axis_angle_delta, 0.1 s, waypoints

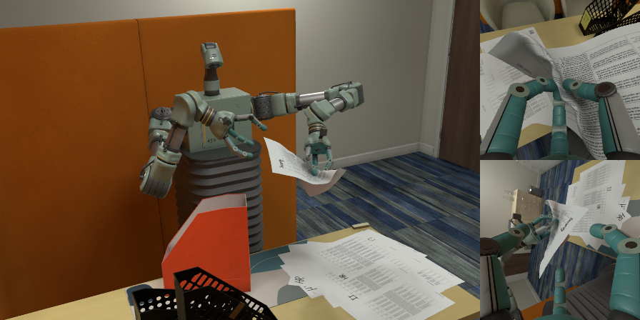R 498 -33 469, 34 77 -54, -30 -46 -84, 95, tips 0 -56 147, 48 28 147, -48 28 147. L 540 180 331, 62 -36 -69, 2 -88 48, 1, tips 0 13 143, 9 -5 143, 2 -1 144. Camera 1795 -608 928, -87 35 -34, 39 92 -4

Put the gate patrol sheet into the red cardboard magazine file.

right position: -0.7 -0.1 -0.7; rotation: 0.78 0.23 -0.59 1.8; thumb: 0.0 0.0 -0.1; index: 0.0 0.0 0.0; middle: -0.1 0.0 0.0
left position: 0.0 0.0 0.0; gripper: 3.4; thumb: 0.0 -2.6 -1.8; index: -3.1 1.7 -2.8; middle: 3.1 2.0 -3.8
